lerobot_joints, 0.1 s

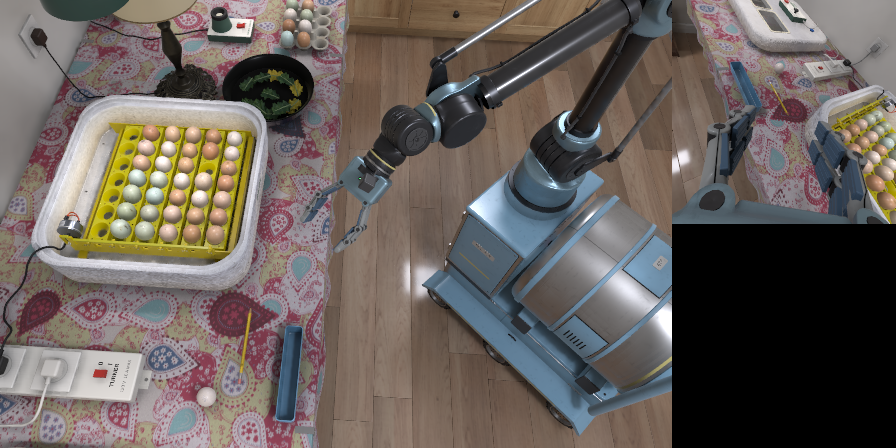R joints -72 2 113 21 41 140, 424 700 233, 0 79 -61, 98 13 17, 79. Camera 65 1012 1117, 35 -33 -88, -66 -75 2
{"j1.pos": -71.9, "j2.pos": 2.3, "j3.pos": 113.4, "j4.pos": 21.1, "j5.pos": 40.7, "j6.pos": 139.7, "grip.pos": 66}

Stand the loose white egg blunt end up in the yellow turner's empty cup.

{"j1.pos": -74.3, "j2.pos": 9.0, "j3.pos": 112.1, "j4.pos": 17.6, "j5.pos": 43.2, "j6.pos": 144.7, "grip.pos": 61}
